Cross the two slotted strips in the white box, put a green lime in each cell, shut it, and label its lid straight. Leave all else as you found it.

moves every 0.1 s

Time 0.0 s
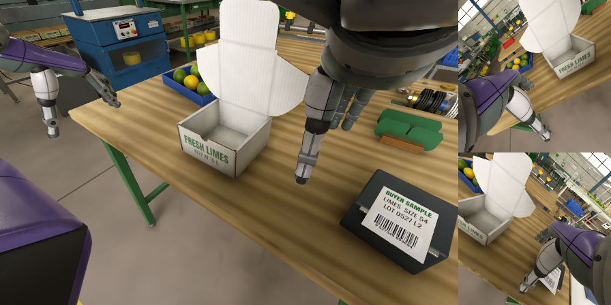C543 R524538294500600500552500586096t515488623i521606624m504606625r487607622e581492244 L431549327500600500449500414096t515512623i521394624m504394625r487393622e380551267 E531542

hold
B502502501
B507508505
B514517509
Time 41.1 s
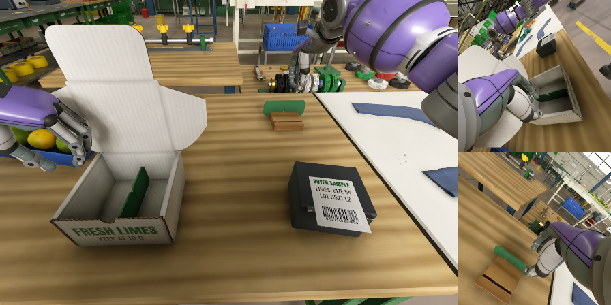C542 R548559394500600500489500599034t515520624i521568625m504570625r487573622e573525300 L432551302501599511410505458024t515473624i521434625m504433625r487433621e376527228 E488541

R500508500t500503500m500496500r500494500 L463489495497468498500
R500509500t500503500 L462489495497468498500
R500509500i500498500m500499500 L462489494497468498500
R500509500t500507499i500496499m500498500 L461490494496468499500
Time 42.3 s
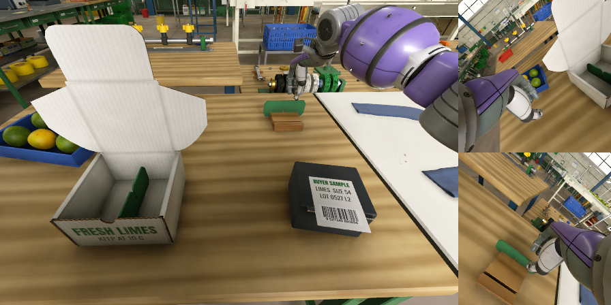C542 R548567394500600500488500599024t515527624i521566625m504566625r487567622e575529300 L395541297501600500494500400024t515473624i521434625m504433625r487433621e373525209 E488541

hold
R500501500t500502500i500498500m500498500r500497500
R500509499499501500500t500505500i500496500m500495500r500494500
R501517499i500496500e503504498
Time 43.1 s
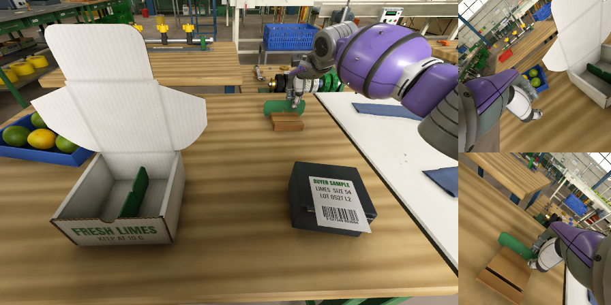C542 R549575394500600499489501599009t515534624i521559625m504558625r487557622e576532299 L395541297501600500494500400024t515473624i521434625m504433625r487433621e373525209 E488541

Rt500504500i500495500m500495500r500494500
Rt500504500i500495500m500495500
Rt500504500i500495500m500496500
R500499500i500495500m500499500
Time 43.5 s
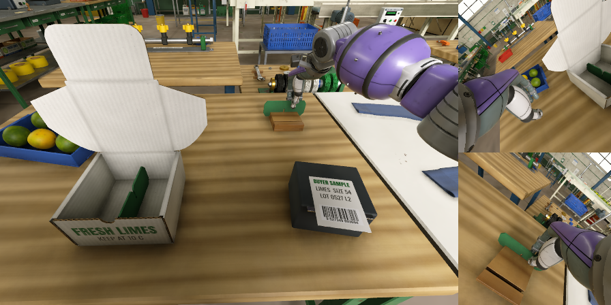C542 R548575394500600499489500599001t515537624i521555626m504553626r487551622e575532299 L395541297501600500494500400024t515473624i521434625m504433625r487433621e373525209 E488541

R500491500t500504499i500498499m500499499r500497500
R500481500t501509497i500497498m500498499
R500472500m500498498
R499466498t501510497i499494498m500496499r501497499
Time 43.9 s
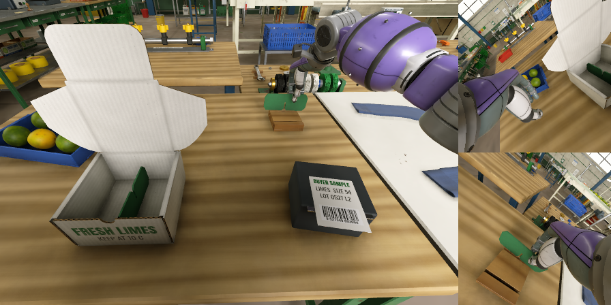C542 R548568394500600499489501599000t516539624i521554626m504552625r487549622e575529300 L395541297501600500494500400024t515473624i521434625m504433625r487433621e373525209 E488541

R495459488500499500500t500509497
R489458475
R483467459500498500500e529487486
R477480446500496500500e536493480
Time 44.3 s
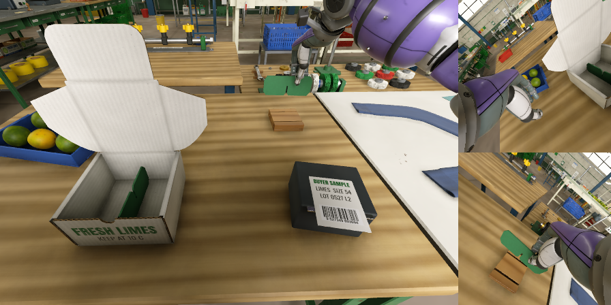C542 R544552384500600500488500599000t516539624i521554626m504551626r488548622e582523296 L395541297501600500494500400024t515473624i521434625m504433625r487433621e373525209 E488541

R475488440499496500500
R474490439499496500500
R473489441499496500500
R473489440499496500500
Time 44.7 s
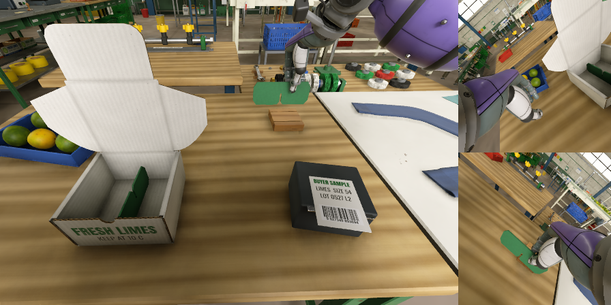C542 R533547359500600501482499598000t516539624i521554626m504551626r488548622e593522289 L395541297501600500494500400024t515473624i521434625m504433625r487433621e373525209 E488541

R474489441498496500500e510492492
R475489441498496500500e505489494
R474489441499496500500e502490497
R476490445499496500500e497492501
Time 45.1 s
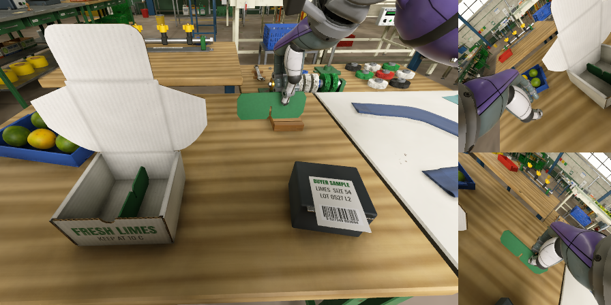C542 R524542337501600501477500597000t516539624i521554626m504551626r488548622e595519286 L395541297501600500494500400024t515473624i521434625m504433625r487433621e373525209 E488541

R481493457498497500500e495490502
R486495470498498500500
R492497483
R497500494
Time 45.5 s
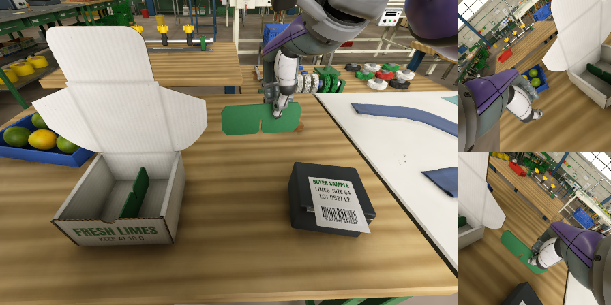C542 R516540321501600500474500596000t516539624i521554626m504551626r488548622e594516287 L395541297501600500494500400024t515473624i521434625m504433625r487433621e373526209 E488541

hold
hold
hold
B499503499
B497508496
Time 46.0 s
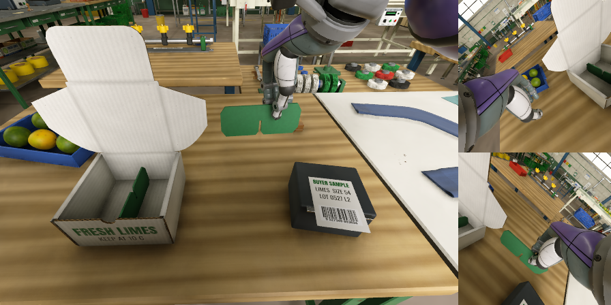C542 R516540321500600499474501596000t516539624i521554626m504551626r488548622e593516287 L395541297500600500494500400024t515473624i521434625m504433625r487433621e373526208 E488541

Rt499509497i500493497r499500500 B495513493
B493519491
B491524489
B489528486
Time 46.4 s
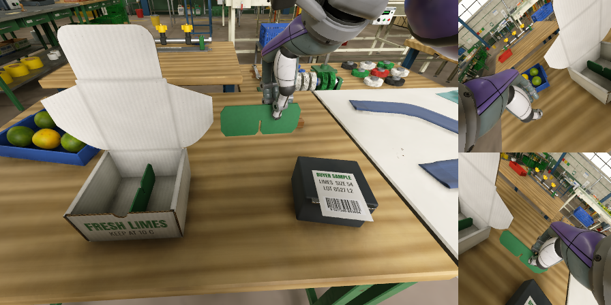C542 R516540321500600499474501596000t515539624i521553625m504551626r487549622e593516287 L395541297500600500494500400024t515473624i521434625m504433625r487433621e373526208 E488541

B488531484
B487534483
Rr501498499 B486536482
L500500500 B485538481
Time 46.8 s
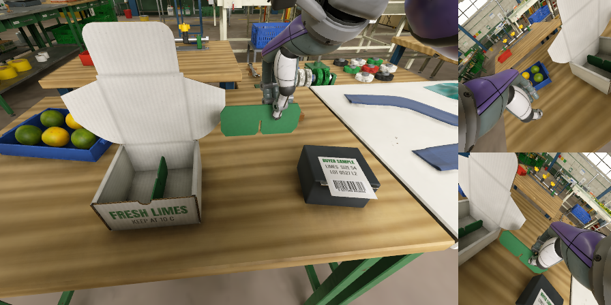C542 R516540321500600499474501596000t515539624i521553625m504551626r487549622e592516286 L395541297500600500494500400024t515473624i521434625m504433625r487433621e372526208 E488541

B485538481
B486536482
R501500501 B487535482
B488533484
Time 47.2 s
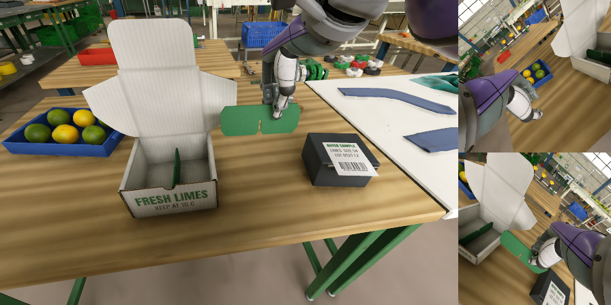C542 R516540321500600499474501596000t515539624i521553625m504551626r487548622e593516286 L395541297500600500494500400024t515473624i521434625m504433625r487433621e372526208 E488541

B489529486
B490525487
B492521489
B494516492
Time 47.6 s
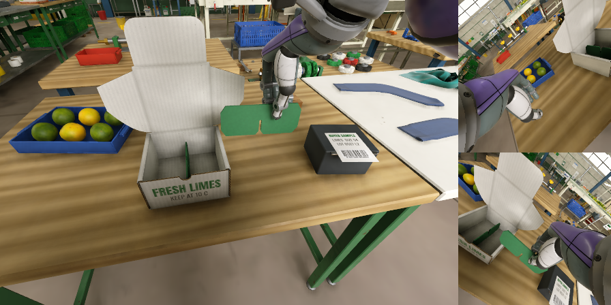C542 R516540321501600499474501596000t515539624i521553625m504551626r487548622e593516287 L395541297501600500494500400024t515473624i521434625m504433625r487433621e373526209 E488541

B496511495
B498506497
hold
hold
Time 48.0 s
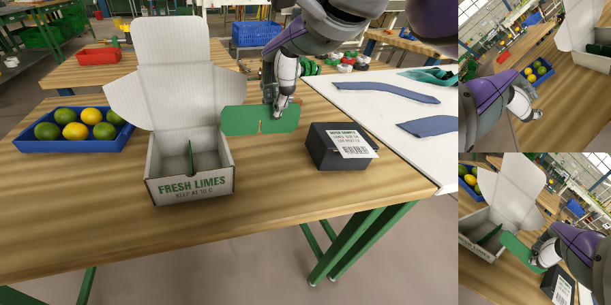C542 R516540321501600499474501596000t515539624i521553625m504551626r487548622e594516288 L395541297501600500494500400024t515473624i521434625m504433625r487433621e373526209 E488541

hold
hold
hold
E505496
E514490
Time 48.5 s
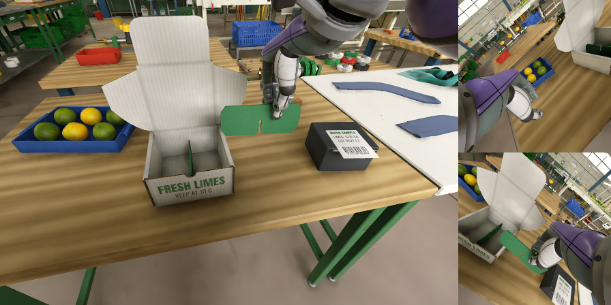C542 R516540321501600499474501597000t515539624i521553625m504551626r487548622e594516287 L395541297501600500494500400024t515473624i521434625m504433625r487433621e373526209 E488541

E519486
hold
hold
hold
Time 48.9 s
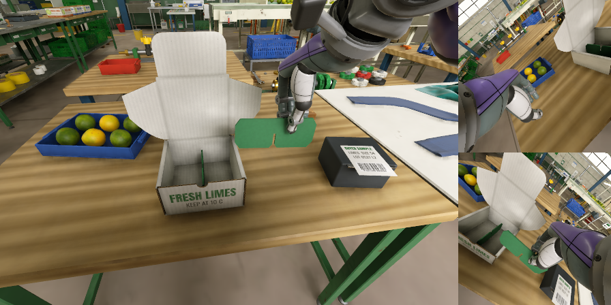C539 R522541319500600499480501598000t515539624i521553625m504551626r487548622e598517280 L400542303501600500487500401024t515473624i521434625m504433625r487433621e372527216 E492538

hold
hold
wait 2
R490504503
R477509507m500497498r500499500
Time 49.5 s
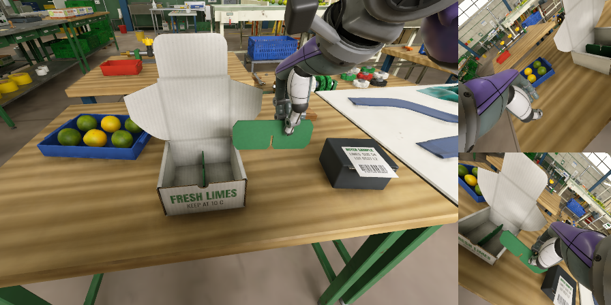C539 R520542319500600499480501598000t515539624i521553625m504551626r487548622e596517281 L400542303500600500487500401024t515473624i521434625m504433625r487433621e372527217 E492538

R462514511
R452518514
R446521516501499500500e455502527
R448520515501499501500e456503522
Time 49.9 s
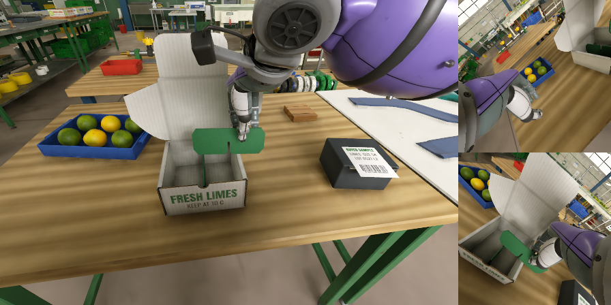C539 R500550325501600499480501598000t515539624i521553625m504551625r487548622e581518292 L400542303500600500487500401024t515473624i521434625m504433625r487433621e372527217 E492538

R458516512e463503516
R470511509
R485506505
R495502501
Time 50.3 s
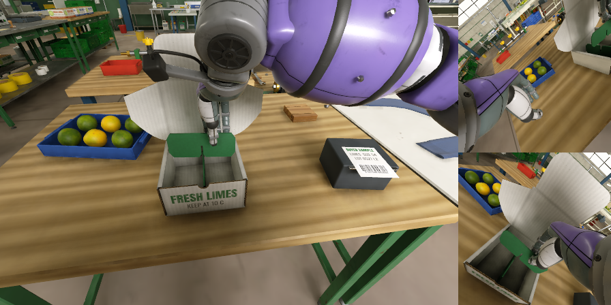C539 R489554329500600499480501598000t515539624i521553625m504551625r487548622e569519297 L400543303500600500487500401024t515473624i521434625m504433625r487433621e372527217 E492538

R500500500
hold
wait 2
R499502506502496500500
R497506510504492499500
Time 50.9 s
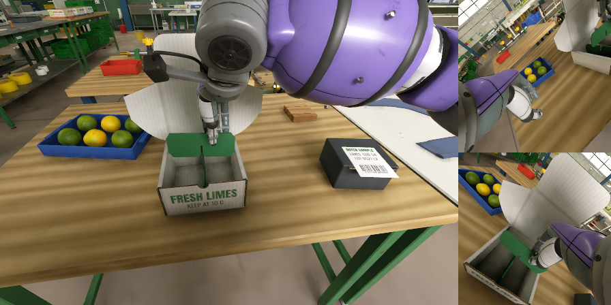C539 R489554330500600501477499597000t515539624i521553625m504551625r487548622e569520297 L400543303501600500487500401024t515473624i521434625m504433625r487433621e372527217 E492538

R498515509503493500500
R499523504502496500500
R500525501
R500520501
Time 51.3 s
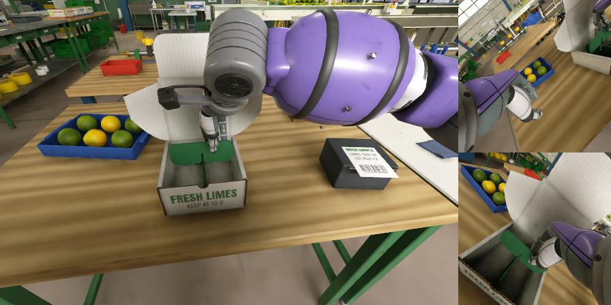C539 R488562332501600504471496595000t515539624i521553625m504551625r487548622e570525297 L400542303501600500487500401024t515473624i521434625m504433625r487433621e372527217 E492538

R500517501
R500516500
R500516500
R500516500e501505500
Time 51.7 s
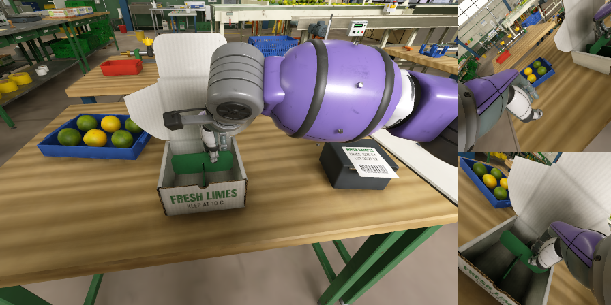C539 R488569332501600504471496595000t515539624i521553625m504551625r487548622e571529297 L400542303501600500487500401024t515473624i521434625m504433625r487433621e372527217 E492538

R500516500
R500515500
R500514500
R500513500
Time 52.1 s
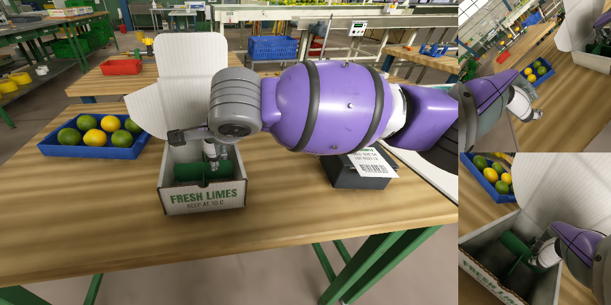C539 R488575332501600504471496596000t515539624i521553625m504551625r487548622e571531297 L400542303501600500487500401024t515473624i521434625m504433625r487433621e372527217 E492538

R500509500t499509497i499494498r500498499
hold
hold
hold
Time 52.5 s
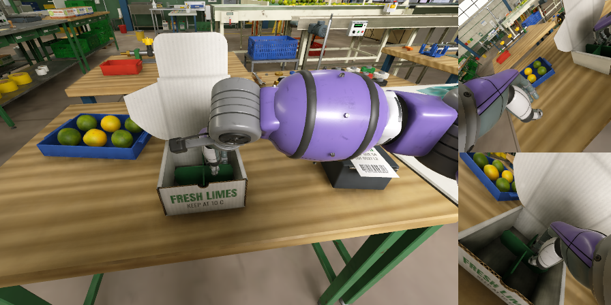C539 R488578332500600504471496595000t515539624i520554626m504551625r487548622e571533297 L400542303501600500487500401024t515473624i521434625m504433625r487433621e372527217 E492538

Rt499504499i500497499m500499500r500499500 L504501512501503500500
R500498500t501500500i501500500m500499500r501500500 L508503525502507501500
R500489500t500499500i500501500m500501500r500501500 L513505541503511502500
R500477500t500499500i500502500m500502500r500502500 L516505552504514502500
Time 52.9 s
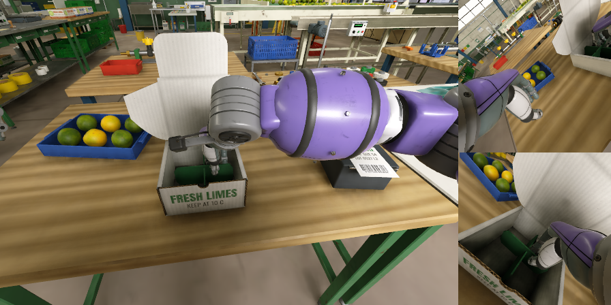C539 R488576332500600504471496596001t516537625i521555626m503551626r487548622e571532297 L403543313500600502478502402024t515473624i521434625m504433625r487433621e374527225 E492538

R500465496t499498500i499502500m500503500r500503500e501478499 L519506560504517503500
R504459492t500497500i500503500m500503500r500504500 L520506562505517503500
R519461489499499500500t500494500i500507500m500509500r500510500 L521507563506517503500
R537469488t500496500r501508499 L520507563506517503500e530499553
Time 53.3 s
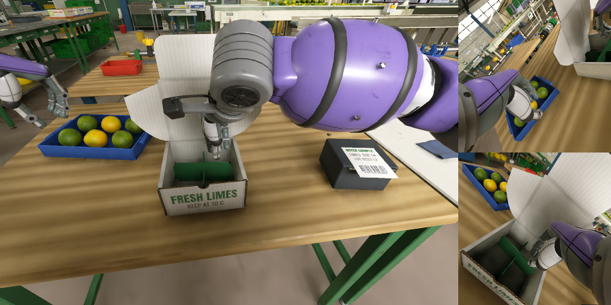C539 R492561329500600504470496595008t515534625i521558626m503556625r487553622e574524296 L411546339497600509455506411024t515473624i521434625m504433625r487433621e382528248 E492538

R552478493499499500500i500504500r501508499 L520506561505517503500
R559485497499498500500r500506500 L518504557505516503500
R563487499499497500500 L515504547505513502500
R564488499498498500500e549500460 L511503534504509502500
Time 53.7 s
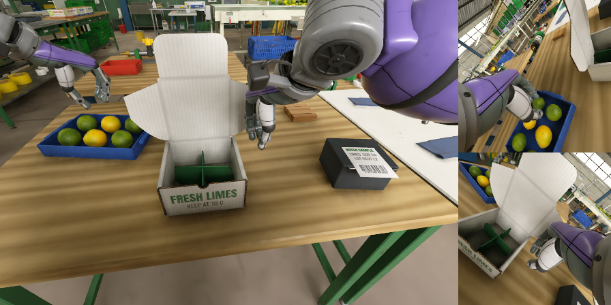C539 R515553327500600503468497595015t515532625i521562626m503562626r487562622e594524284 L419549362497599515436510424024t515473624i521434625m504433625r487433621e399526269 E492538

R564487499498498500500m501500500 L505501518502505501500
R561487499499498500500
R562487500499498499500
R562488500499498499500
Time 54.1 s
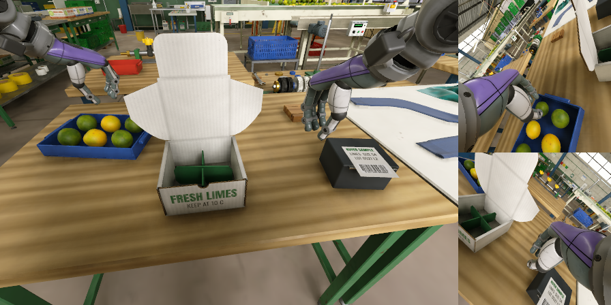C539 R541548327500600501465499594016t515532625i521562626m504562626r487563622e611525266 L420549367497599517432510427024t515473624i521434625m504433625r487433621e404525273 E492538

R562488500499498500500
R556489499499498500500
R546491500499498500500
R531493500
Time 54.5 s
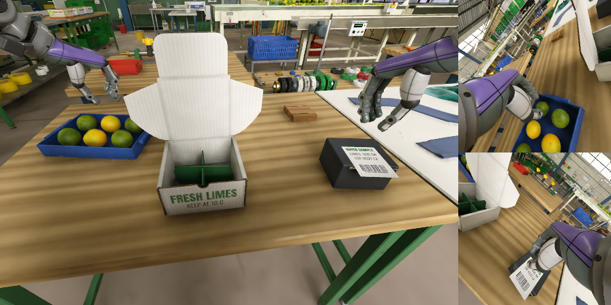C539 R565543326499600500462499592016t515532625i521562626m504562626r487563622e618527252 L420549367497599517433510427024t515473624i521434625m504433625r487433621e404525273 E492538

R516496500
R506499500
hold
hold
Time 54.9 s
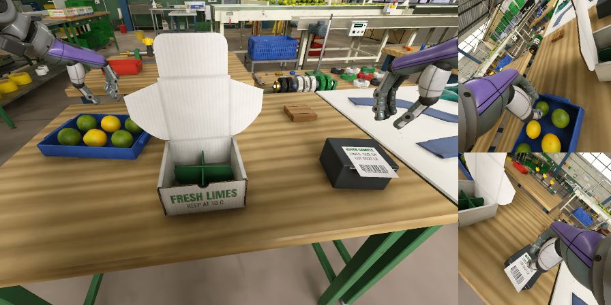C539 R569542326499600500462500592016t515532625i521562626m504562626r487563622e619527250 L420549367497599517433510427024t515473624i521434625m504433625r487433621e404525273 E492538

hold
Rt500495500i500506501m500497497r500499499
Rt500482502i499521502m500486485r501489492
Rt500468501i497534500m501482468r502477474
Rt500463498i495535497m502488460r502479459
